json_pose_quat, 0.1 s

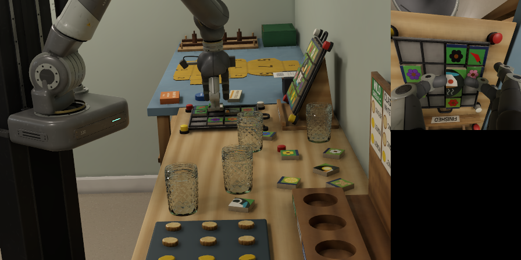R 255 443 43, -4 7 -100, -54 84 8, 35, tips 0 -31 159, 30 94 176, 0 28 161, -30 96 176. Base. Camera 1367 -1140 563, -58 76 -30, 81 59 -6
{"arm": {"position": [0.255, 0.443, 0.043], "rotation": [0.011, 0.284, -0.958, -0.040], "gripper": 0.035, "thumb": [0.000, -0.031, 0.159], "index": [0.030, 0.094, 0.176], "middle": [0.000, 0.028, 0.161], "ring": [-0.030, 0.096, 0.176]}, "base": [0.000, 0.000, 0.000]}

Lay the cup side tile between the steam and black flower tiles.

{"arm": {"position": [0.256, 0.443, 0.035], "gripper": 0.020, "thumb": [0.000, -0.019, 0.153], "middle": [0.000, 0.009, 0.152], "ring": [-0.030, 0.095, 0.176]}, "base": [0.000, 0.000, -0.001]}
